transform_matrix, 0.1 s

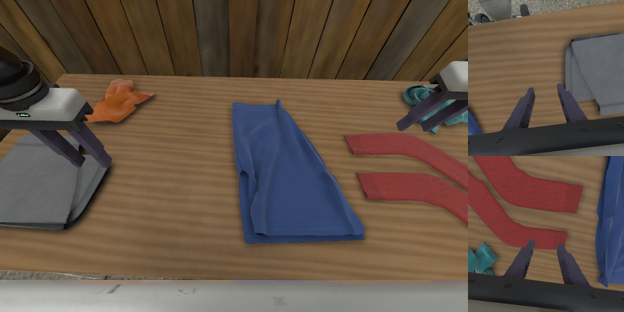R 487 -440 911, 20 0 -98, 2 100 0, 49. L 383 304 910, 0 0 -100, 3 100 0, 49. Base. Head 0 55. Camera 143 0 1264, 58 0 -81, 0 -100 0
right matrix: -0.980 0.025 0.199 0.487 0.025 1.000 -0.001 -0.440 -0.199 0.004 -0.980 0.911; gripper: 0.049
left matrix: -0.999 0.033 0.000 0.383 0.033 0.999 -0.003 0.304 0.000 -0.003 -1.000 0.910; gripper: 0.049
base: 0.000 0.000 0.000
head: 0.001 0.952

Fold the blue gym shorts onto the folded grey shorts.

right matrix: -0.981 0.025 0.195 0.487 0.025 1.000 -0.002 -0.437 -0.195 0.003 -0.981 0.911
left matrix: -0.999 0.033 0.000 0.385 0.033 0.999 -0.001 0.298 0.000 -0.001 -1.000 0.910
